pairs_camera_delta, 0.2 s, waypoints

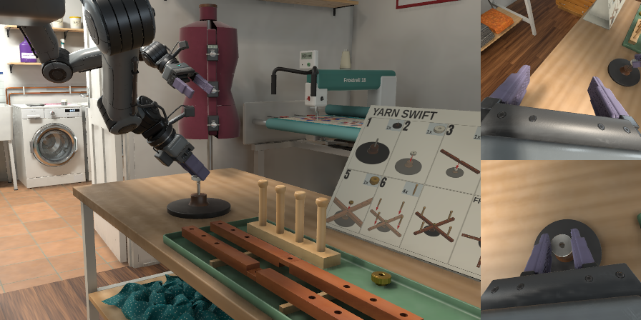R -103 30 1206, 59 63 50, 54 14 -83, 33. L -130 -221 1553, 73 62 -29, -52 24 -82, 94. Base. Camera 331, 0 -99 -17

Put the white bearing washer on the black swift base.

R: position x=+0 y=+4 z=+1 grip=-33 | L: position x=+0 y=+0 z=+0 | base forward=+0 left=+0 turn_left=+0.0
